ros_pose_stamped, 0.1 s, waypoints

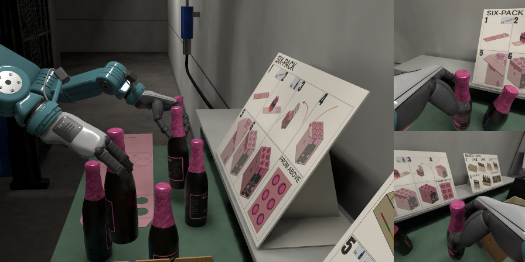R 593 -240 249, 47 43 -77, 68 -74 0, 34, tips 14 22 124, 20 69 125, 3 73 125. L 703 72 205, 42 -53 -74, -79 -61 -1, 33, tips 14 -22 124, 20 -68 125, 4 -72 125. Base. Camera 699 -887 540, 5 94 -33, 100 -5 2
right_pose: {position: {x: 0.5927, y: -0.2395, z: 0.2485}, orientation: {x: -0.877, y: -0.341, z: -0.314, w: 0.124}}
right_gripper: {position: 0.0342}
right_thumb: {thumb_x: 0.0138, thumb_y: 0.0222, thumb_z: 0.1242}
right_index: {index_x: 0.0204, index_y: 0.0693, index_z: 0.1250}
right_middle: {middle_x: 0.0033, middle_y: 0.0734, middle_z: 0.1255}
left_pose: {position: {x: 0.7029, y: 0.0722, z: 0.2045}, orientation: {x: 0.835, y: -0.413, z: 0.328, w: 0.157}}
left_gripper: {position: 0.0333}
left_thumb: {thumb_x: 0.0138, thumb_y: -0.0215, thumb_z: 0.1243}
left_index: {index_x: 0.0204, index_y: -0.0679, index_z: 0.1251}
left_middle: {middle_x: 0.0039, middle_y: -0.0718, middle_z: 0.1253}
base: {forward: 0.0000, left: 0.0000, turn_left: 0.000}

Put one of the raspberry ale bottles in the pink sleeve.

right_pose: {position: {x: 0.6035, y: -0.2206, z: 0.2942}, orientation: {x: -0.875, y: -0.342, z: -0.319, w: 0.126}}
right_gripper: {position: 0.0195}
right_thumb: {thumb_x: 0.0183, thumb_y: 0.0504, thumb_z: 0.1155}
right_index: {index_x: 0.0200, index_y: 0.0502, index_z: 0.1192}
right_middle: {middle_x: 0.0040, middle_y: 0.0621, middle_z: 0.1222}
left_pose: {position: {x: 0.6608, y: 0.0879, z: 0.2096}, orientation: {x: 0.826, y: -0.433, z: 0.321, w: 0.164}}
left_gripper: {position: 0.0186}
left_thumb: {thumb_x: 0.0187, thumb_y: -0.0515, thumb_z: 0.1151}
left_index: {index_x: 0.0198, index_y: -0.0482, index_z: 0.1190}
left_middle: {middle_x: 0.0047, middle_y: -0.0604, middle_z: 0.1222}
